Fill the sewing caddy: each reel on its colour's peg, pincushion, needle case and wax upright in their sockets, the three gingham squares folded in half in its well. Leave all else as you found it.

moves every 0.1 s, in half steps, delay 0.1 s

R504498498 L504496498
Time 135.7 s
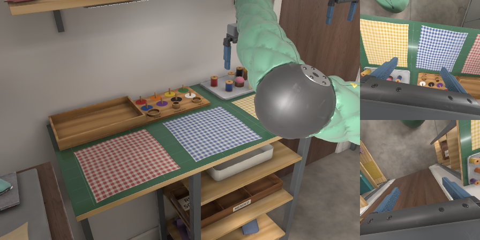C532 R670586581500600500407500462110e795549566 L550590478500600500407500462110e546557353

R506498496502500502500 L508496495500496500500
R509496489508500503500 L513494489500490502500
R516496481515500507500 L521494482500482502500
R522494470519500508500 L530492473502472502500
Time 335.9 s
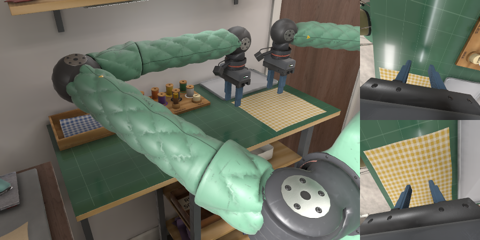C532 R590628509499600501452499588044e714594516 L547627485499600500451499587044e442569415

R581504529 L581504527500500498500e560504569
R568504524498500498500 L568506524e553504558
R551510516 L552512518
R535520511 L535522511
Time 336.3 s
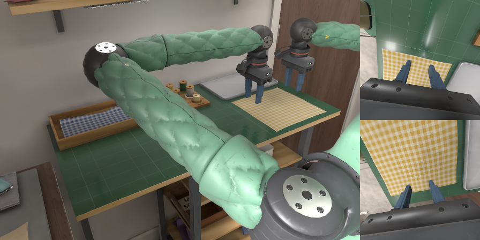C532 R608630515499600500452500587044e731597505 L565629491500600500451500587044e455568429

R520532504 L520532504
R510538501 L510540501
R504538498 L502540500
R500534498 L500532498
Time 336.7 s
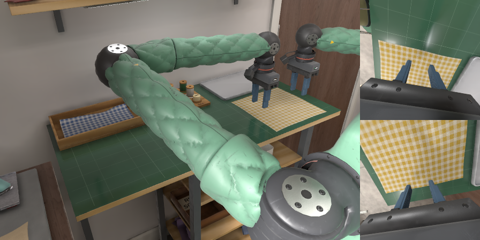C532 R614637517500600499452501588044e737600501 L570636493500600500451500587044e459572435

R498524496 L500524496
R500516496 L500516496
R500506498 L500506496
hold
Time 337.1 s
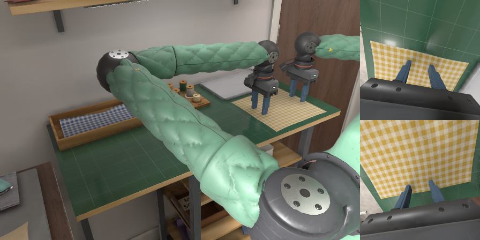C532 R614643517500600499452501588044e738602501 L571642494500600500451500587044e459576436

hold
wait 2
L498498498
R496496496 L496498496
hold
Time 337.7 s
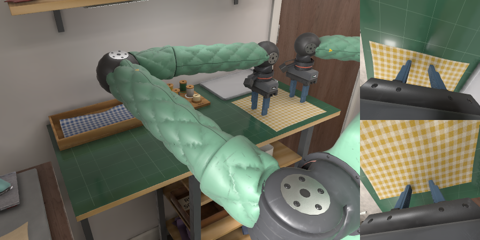C532 R614644517500600499452501588044e738602501 L570643493500600500451500587044e459576436

hold
hold
R500498496 L500500496
R500500496502502500500 L500506496500502500500
R500502496 L500508494
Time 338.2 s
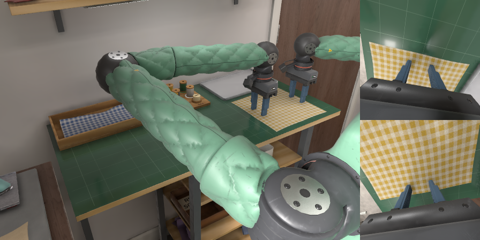C532 R613644517500600499452500588044e737602501 L570643493500600500452500587044e459576435

L500504496
R498500498 L500500498
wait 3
L500502498
hold
L500500496
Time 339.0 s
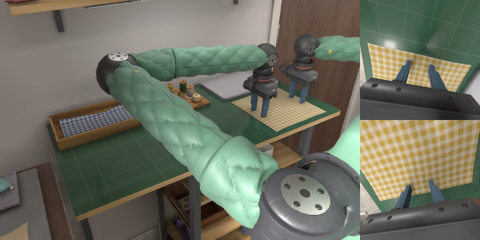C532 R613644517500600500452500588044e737602501 L570644493500600500452500588044e459577436

hold
L500500498500500500497
L500500498500500500496
R500498498 L500500496500500500490
L500500496500500500503
hold
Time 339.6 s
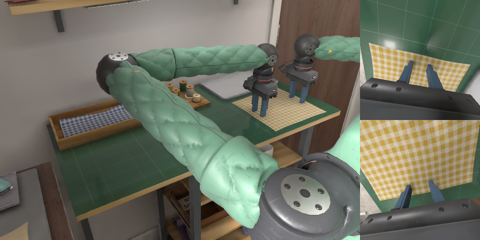C532 R614644517500600500452500588044e737602501 L570644493500600500452500588035e459577436

hold
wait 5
R498500498500500500490 L500500498500500498490
R498500498500500500490 L500500498500500498490
R498500498502500500490 L500500498500500500490
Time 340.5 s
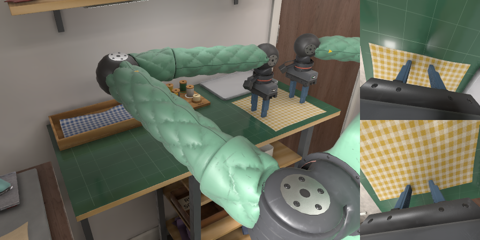C532 R613644517500600500452500588044e737602501 L570644493500600500452500588043e459577435

R500500498502500500490 L500500498500500500490
R500500498500500500490 L500500496500500500490
R500500498500500500490 L500500496500500500490
R500498498500500500490 L500500496498500500490
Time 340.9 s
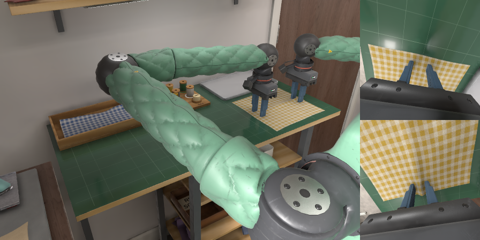C532 R613644517500600500453500588025e737602501 L570644493500600500452500588034e459577435

R500498498500500500490
R500500496500500500492 L500500496500500500500
R500500496502500500492
R500500496502500500495 L500500496500500500490
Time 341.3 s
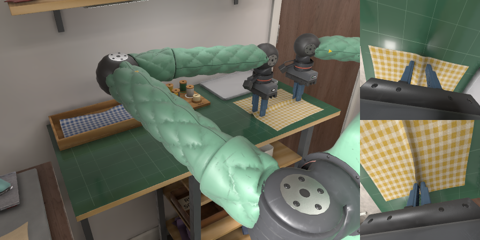C532 R613644517500600500453500588005e737602501 L570644493500600500452500588024e459577436

L500500496500500500490
L500500496500500500493
L500500496500500500493
L500500498498500500493
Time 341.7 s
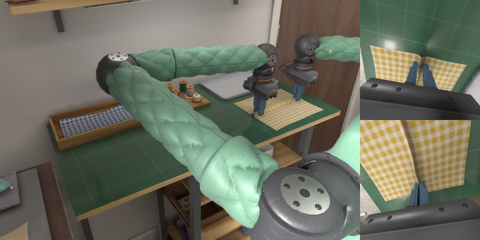C532 R613644517500600501453499588002e737602501 L570644493500600500452500588014e459577435

R500498496
L500500498500500500495
R500500498
hold
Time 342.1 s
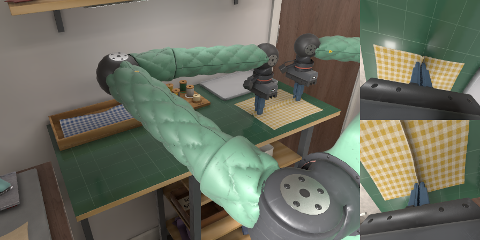C532 R613644517500600501453499588002e737602501 L570644493500600500452500588002e459577436

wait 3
R500492498 L500494496
R500484498 L500484496
R498472496 L500472496
R498462496 L498462496
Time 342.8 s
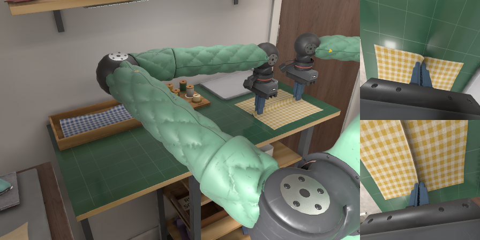C532 R613643517500600501453499588002e737602501 L570643493500600500452500588002e459577436

R500454496500498498500 L498454496
R500448498 L500448498
R500444498 L500444498e504478498
R500440498 L500442498e504474496
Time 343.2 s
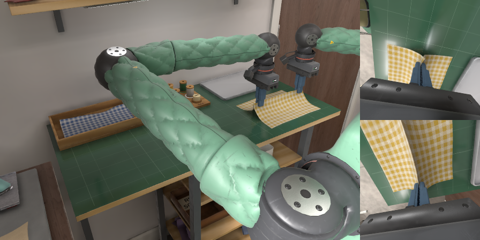C532 R613634517500600500452500588002e736600502 L570634493500600500452500588002e459573434

R500440496498500500500 L500440498e506476498
R498442496 L498440496e504478496
R492446495 L494444495
R485452491 L487454491500500498500
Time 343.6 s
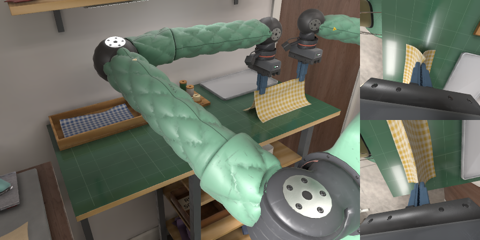C532 R613622517500600499452501588002e734596503 L570621493500600500452500588002e460565432

R477462486 L475464486
R464472479e466484523 L464472479
R447484470 L447482470
R435492461 L435492461e452508452
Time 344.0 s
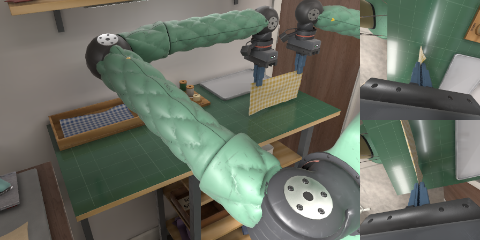C532 R608614515500600499452501588002e728592507 L565614490501600500452501588002e455563427

R422496456 L422498456e445512440
R414496453 L414498453500500502500e440516433
R412498451 L412498451e440522429
R414498451 L414498453e444520426
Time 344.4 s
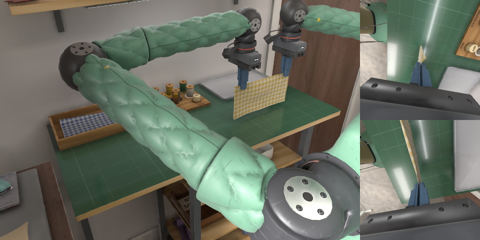C532 R592613506501600499452501588002e712589516 L548613482500600500452500588002e443564413

R412498449 L412498451500500500500e443524418
R412498451 L414498451e447526418
R412498451 L412498451e451526416
R414498451502500502500 L412498453e457524415
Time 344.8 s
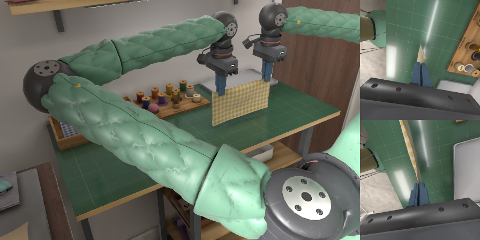C532 R572614496501600499452501588002e691585524 L529613472501600500452500588002e430568395

R410498449 L410498451e458526409
R412498449 L412498451
R412498449 L412498451
R414498453 L414500453502500502500
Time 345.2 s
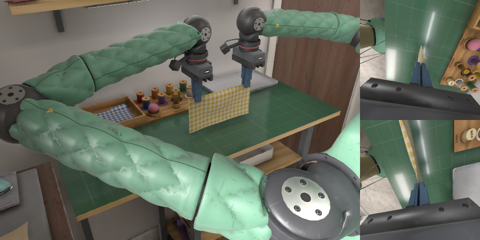C532 R553614486500600500452500588002e668582528 L509613462501600500452500588002e420573374

R414498451e392490499 L414498453e476526408
R414498451e393488495 L414498451e482522407
R414498451 L414496451e485526411
R414498451 L414498453e489530417
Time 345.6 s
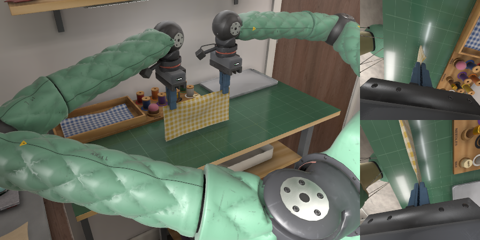C532 R533614476501600500452500588002e645578529 L490614452500600501452499588002e415578353

R414498453 L414498455e493528420
R414498453 L414498455e495528418
R416498453 L416496455e498528422
R416498453 L414496453e502524424
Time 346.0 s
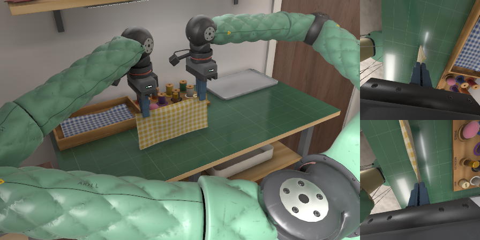C532 R513614466501600500452500588002e623576525 L470614443500600501452499588002e413584333

R416498453 L416498453
R416498453 L416498453
R418496455502500502500 L418498457
R422496458 L422498458
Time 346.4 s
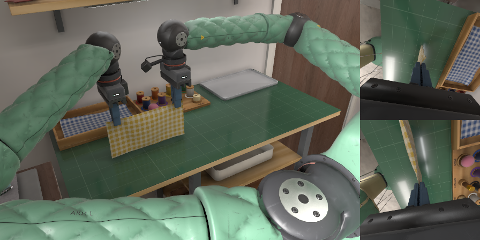C532 R494614456501600500452500588002e602574518 L450614432500600501452499588002e414589315

R429498462 L429496462
R437500469 L437496469
R449500484 L449498486e504502478
R458500499 L458500499502500502500e502500494
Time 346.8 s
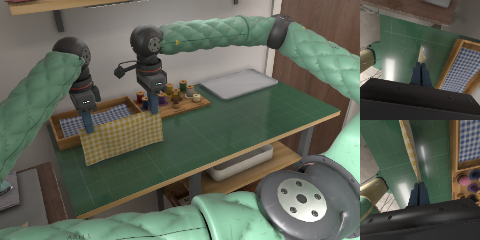C532 R477614448500600501452499588002e586573510 L433614425500600501452499588002e415593305

R467500515502500502500 L465498515
R470502525502500504500 L470502527502500504500
R473504536502500504500 L473502536
R476504544502500502500 L475502542504500502500
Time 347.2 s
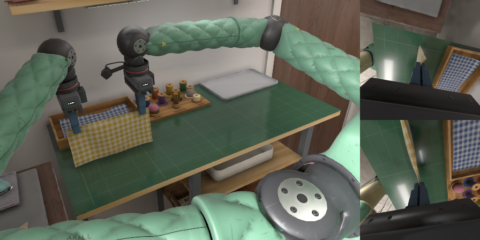C532 R468615450499600502452498588002e581574507 L425615427499600502452498588002e415592305

R476502546504500502500 L478502546504500502500
R476502544 L478504546
R478504544504500504500 L478504544504500504500e493494541
R478506544 L478504544e493494541
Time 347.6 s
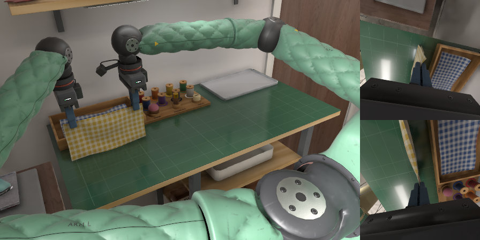C532 R462617460499600504452496588002e580575506 L419617437499600504452496588002e414592313

R481506540504500502500 L481504540504500504500e495496535
R481508538504498504500 L483508540504500502500e495500537
R483510534504498504500 L481508534504500504500
R483508536504500504500 L483510536504500504500
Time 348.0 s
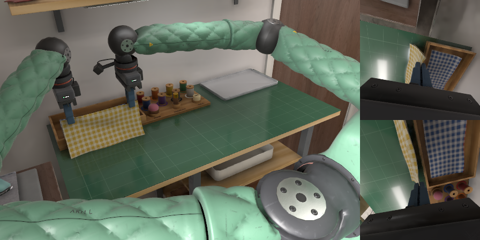C532 R457619470497600506452493587002e579576506 L414619446497600507452493588002e413590319

R483514534504500504500 L485512533506500503500
R485514531504500504500 L485512533
R484514529504500502500 L485514531504500502500
R485516531504500502500 L485516531504500502500
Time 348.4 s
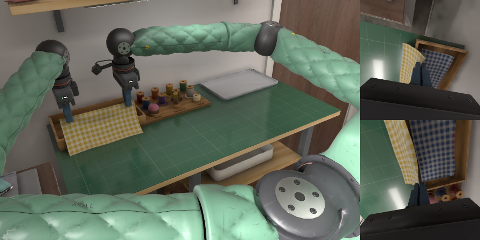C532 R453622477495599509452490587002e578577506 L410622454495599510453489587002e412591325

R485518531504500502500 L485516531
R487516531 L487516531502500504500
R486516529502500502500 L486516529504500504500
R486516529504500504500 L486516529e498502530
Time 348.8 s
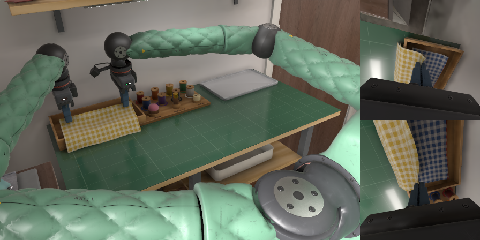C532 R449627484494599511452487587002e576580505 L406627461494599512453487587002e412592330

R486516527 L486514529
R486516529 L486514529502498502500
R484518529502500502500 L486518529504500504500
R484518529 L484516529
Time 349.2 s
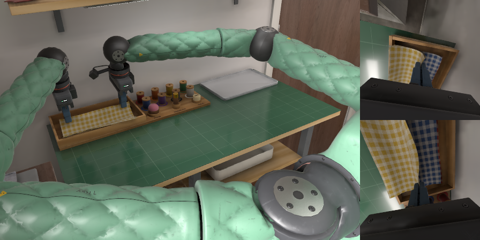C532 R446631491493599513452485586002e575582505 L403631468494599513452485587002e412592335

R486518529504500502500 L486516529502500502500
R486516529 L486516529502500502500
R488514527502500504500 L488514527504500502500
R490512523502500504500 L488512523
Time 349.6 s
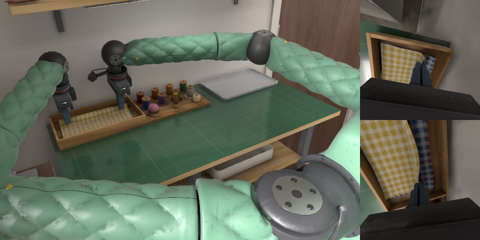C532 R442636498493599515452484586002e573584504 L399636475492599515453483587002e412594341

R494510519 L494510519502500502500
R495506512 L497506512
L498500506
R502498500502500500500
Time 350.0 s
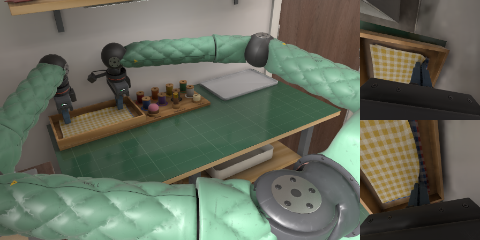C532 R440639502491598516452482586002e572586503 L396639479492598516453482586002e412595344

hold
hold
hold
hold
R506498500 L506496500
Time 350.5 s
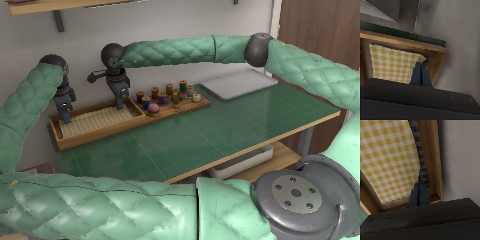C532 R439639502492598516452482586002e571586503 L396639479492598517453481586002e412595344

hold
L506496500
R504496500
hold
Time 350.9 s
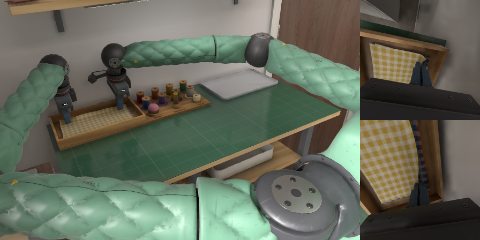C532 R440639502492598516452482586002e572586503 L397639479492598517453481586002e412595344

L502496500
hold
R502494500500500502500 L502494502
R500492502502502504520 L502492502502498502520
L502492502e501494512
R502494500 L502494500500500502500e501498512
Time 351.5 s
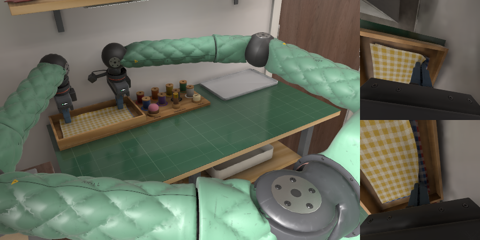C532 R440639503491598517453481586006e572586503 L397638480491598517453481586002e412595344

L502494500
hold
R502496502 L500494502
R500494506 L498492506
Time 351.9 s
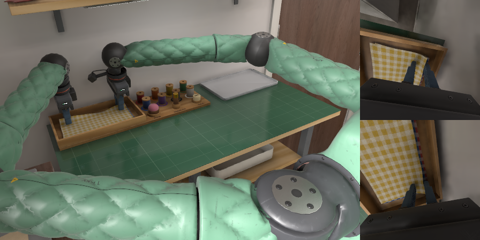C532 R440638503490598517453480586022e572586503 L397638480490598517453481586022e412594344

R499492508 L499492508
R497490508 L499490508
R498486506 L500486506
R500480502 L500478502
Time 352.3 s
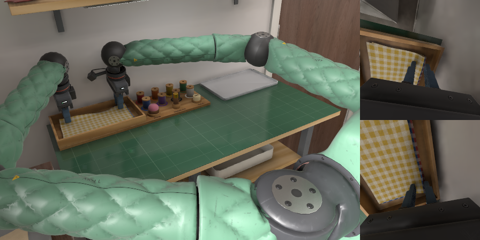C532 R439638505490598517453480586022e571585503 L396637482490598517453481586022e412593346

R504470500 L502470500
R504462498500500500506 L504462498500500500506
R509460487498500498500 L511460489
R516462475496500498512 L516460479498500498511
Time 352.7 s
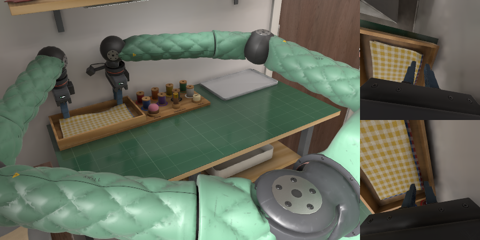C532 R438632505490598517453480586022e571583502 L395632482491598517453481586023e412592347

R521462468496500498500 L520462470496500498500
R522462470496500498504 L519462468496500498504e501488492
R518466472496500498500 L520466470496500498500
R516472477 L516470475496500496500
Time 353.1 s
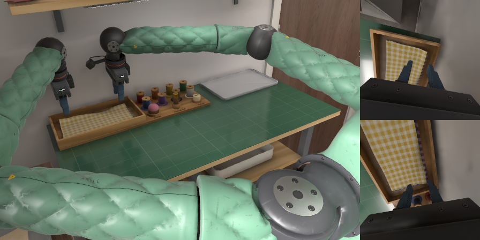C532 R442625499492599514453483587038e573579503 L399624476492598515453483586038e412589343

R513480483498500498500 L513478483
R511486487 L509484487
R507490491 L507490491498500500500
R504492496500500500503
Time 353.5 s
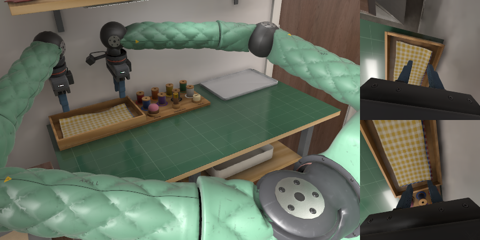C532 R444620495493599513453485587038e574577503 L401620472493599513452485587038e412588340

L504496500
R504496500
hold
hold
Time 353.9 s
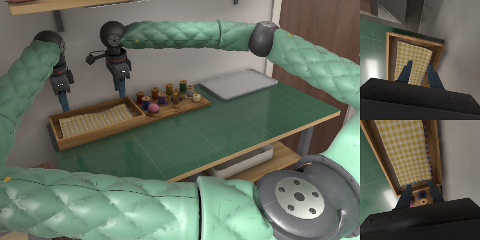C532 R444620495493599513453485587041e574577503 L401620472493599513452486587038e412588341

hold
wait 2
R512496495500494500500 L507496493500496500504
R523496488500490498507 L515494485502490498510
R537494481502482496500 L524492472502484496500
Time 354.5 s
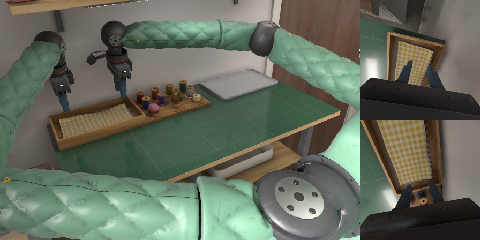C532 R445620494493599513450486586041e575577503 L402620471493599512451486586038e412588340

R548492474504476496510 L529492463502478496509
R558490471504472496500 L535492457504472496500
R562492469503468494507 L538490453503470494507
R563492467503466494500 L538492453503470494500e501504466
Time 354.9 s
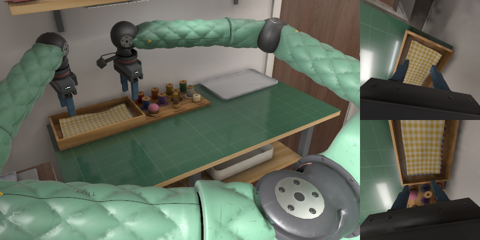C532 R456619489494599514435485575062e582575508 L408619463494599514435486575062e412589333

R563492467503466494507 L536494453503470494507
R564492469501468492500 L538492453503470492500
R566494469501468492507 L538492451503470492506
R565494467503466494500 L538492451502470494500
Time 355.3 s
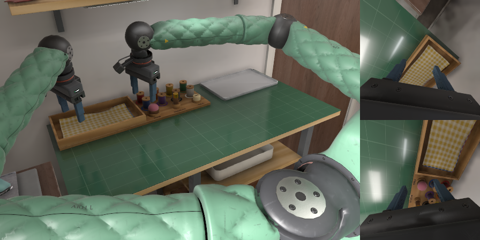C532 R469618481495599515418487556076e591573513 L415618452496599515419488558075e413590322

R565494467503466494507 L540490453502468494507
R565492467503468492500 L540490453503468494500
R566492469503468492507 L538492451503470494507
R563492467503466494500 L538492451503470492500
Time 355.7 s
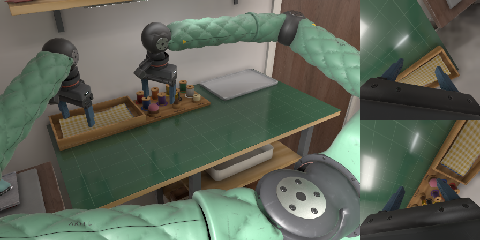C532 R483617474496598517406490533090e599572516 L423617442496598517407490537089e414592312

R564492469503468494507 L538492453503470492507
R563492467503468494500 L538492455503470494500e509504465
R564492469501468492507 L536492453502470494508e511500461
R563492467503468492500 L538490453502470494500
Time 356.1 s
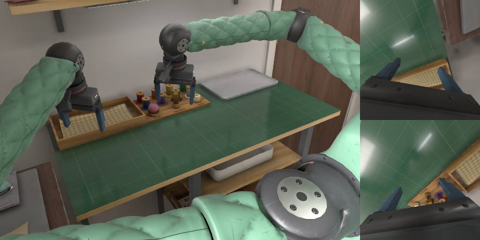C532 R496616467495598519401494508104e607571519 L431616431497598519401494514104e416594302

R564494469503468494505 L538492453503470494504
R554492471502472494500 L533492459503474494500
R544496478502478494500 L525494466502480494500
R533496485502484496500e508498503 L518496476500486496500
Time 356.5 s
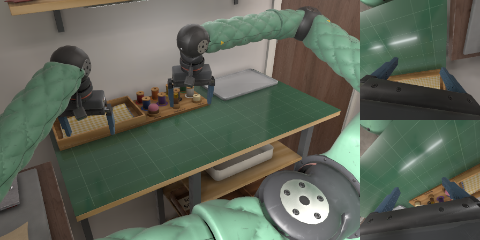C532 R508615460496598520401499486108e613570521 L437614422497598521400499493108e419595292

R521496490500490498500 L513496487500490498500
L509496493
R506498498500498500500
hold
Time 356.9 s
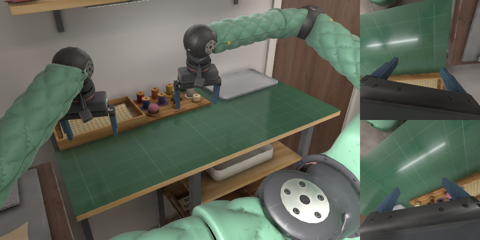C532 R511615459496598520402500479108e615569521 L439614419497598521401500487108e420596289

hold
hold
hold
hold
